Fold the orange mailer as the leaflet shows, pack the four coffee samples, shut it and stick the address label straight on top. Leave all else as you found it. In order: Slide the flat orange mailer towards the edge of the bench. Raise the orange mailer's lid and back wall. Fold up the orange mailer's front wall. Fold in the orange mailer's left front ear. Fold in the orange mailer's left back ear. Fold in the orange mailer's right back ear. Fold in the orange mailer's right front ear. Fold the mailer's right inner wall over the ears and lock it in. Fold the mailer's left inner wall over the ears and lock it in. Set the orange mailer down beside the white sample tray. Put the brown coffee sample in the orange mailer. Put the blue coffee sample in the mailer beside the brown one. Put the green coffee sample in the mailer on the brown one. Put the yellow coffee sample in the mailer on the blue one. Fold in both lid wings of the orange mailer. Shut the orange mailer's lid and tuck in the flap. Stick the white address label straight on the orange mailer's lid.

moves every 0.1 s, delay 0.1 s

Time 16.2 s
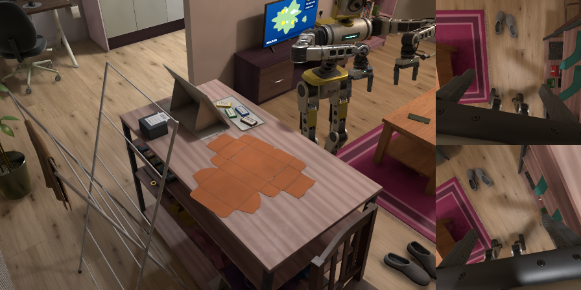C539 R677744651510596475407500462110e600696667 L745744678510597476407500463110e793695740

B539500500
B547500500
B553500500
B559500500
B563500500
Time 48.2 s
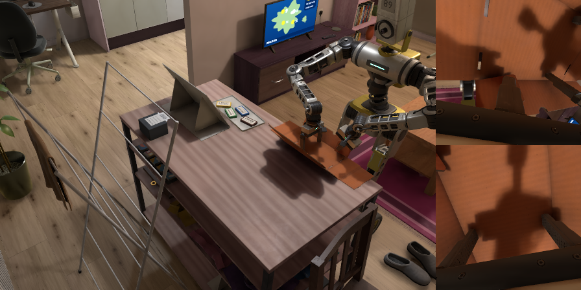C539 R617798616505600493419500442110e602737691 L647791602483593534444463574000e712708550

L493497478502500505500
L491494461502500510500
L500495456503500513500
L511499460504500513500
L516499463507500510500
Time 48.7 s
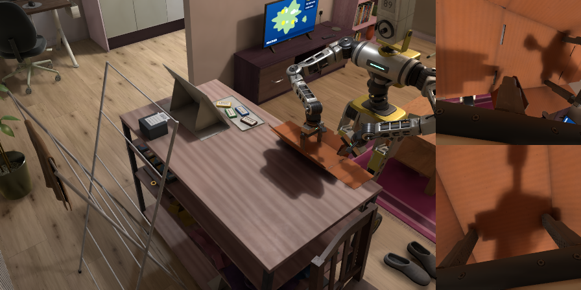C539 R617798616505600493419500442110e602737691 L648789585467587538452450572000e729711546

L515498463510500508500
L507502457512501507500
L498507452513501507500
L486509455512501507500e485520503
L478511460511501507500e470522505
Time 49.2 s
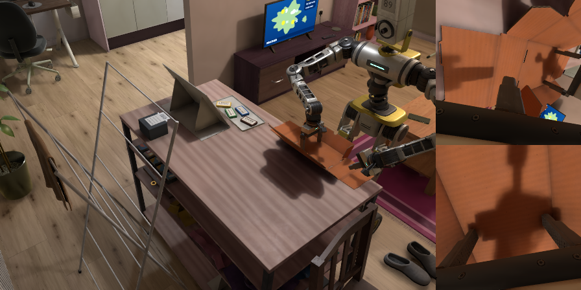C539 R617798616505600493419500442110e602737691 L651790564457573554459431560000e740719547

L472510466508501505500
L468509471
L466506474500500501500
L468506478498498501500e458515517
L473506483496496500500e467512515
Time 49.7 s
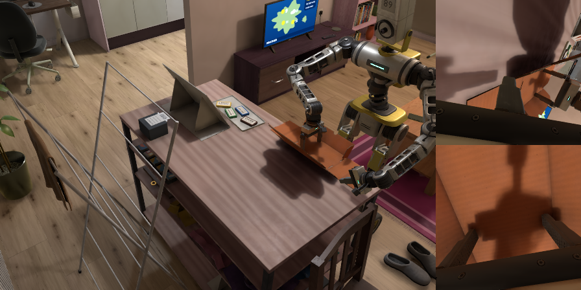C539 R617798616505600493419500442110e602737691 L634794547453564561465423554000e713732554

L484504489e481505509
Le493500503
L498502498
hold
L498502500
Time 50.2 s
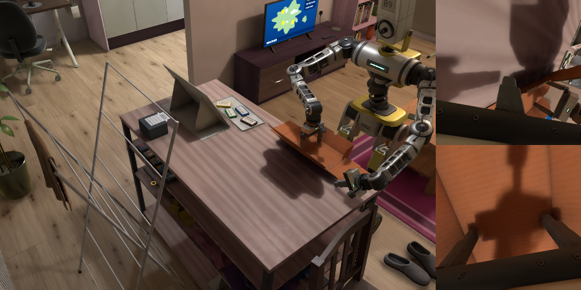C539 R617798616505600493419500442110e602737691 L630794545452566558464425555000e708733556

L495503504
L491504509501500500500
L488504513
L490503513
L502496514500501498500
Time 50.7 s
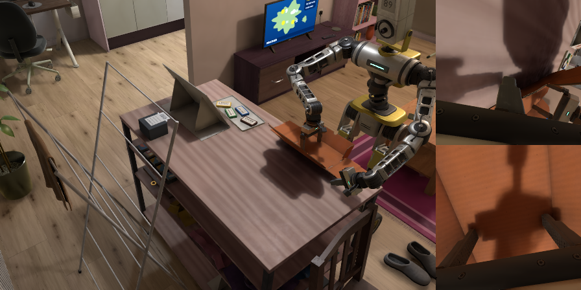C539 R617798616505600493419500442110e602737691 L626796550452565558464425555000e707734557

L516488514499502497500
L521485516497501496500e538481481
L519487522494501494500e532476484
L514488528492500493500
L509490530491500493500
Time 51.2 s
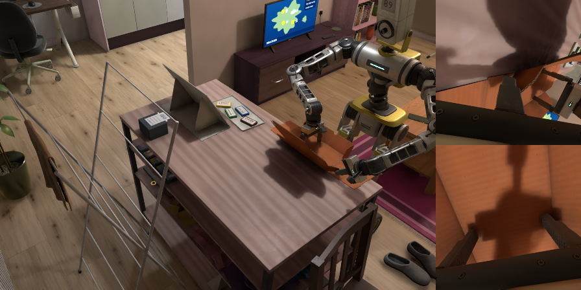C539 R617798616505600493419500442110e602737691 L635789559458573554459432561000e722726550

L503492530490500493500
L495494529490500492500
L489495528490500493500
L483498525491500496500
L479502520492500498500e471490507
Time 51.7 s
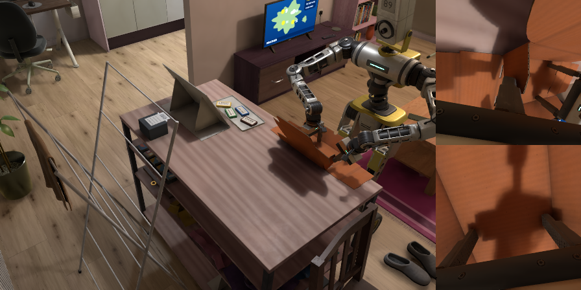C539 R617798616505600493419500442110e602737691 L634785575467587537451451572000e721716548

L474506516492499499500e470490509
L472510511492499500500
L472516506493500500500
L477516501495500500500
L488510500
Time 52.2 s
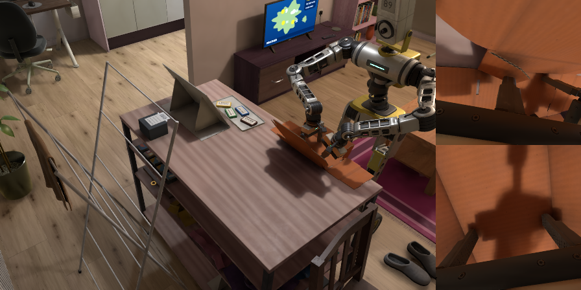C539 R617798616505600493419500442110e602737691 L620790582468592524450462578000e704713553

L503500498501500500500
L523488496505500500500
L535484490510500500500
L536489481513501500500
L528496478512501500500
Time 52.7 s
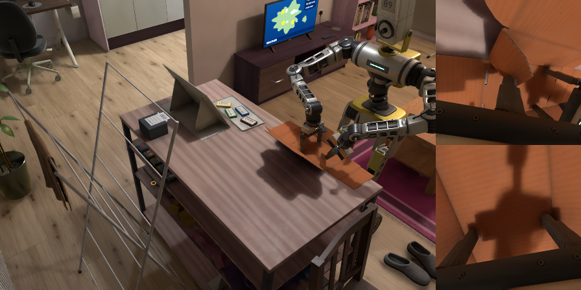C539 R617798616505600493419500442110e602737691 L631786578468588534451453573000e716714549

L513499487
L503501496
hold
hold
hold
hold
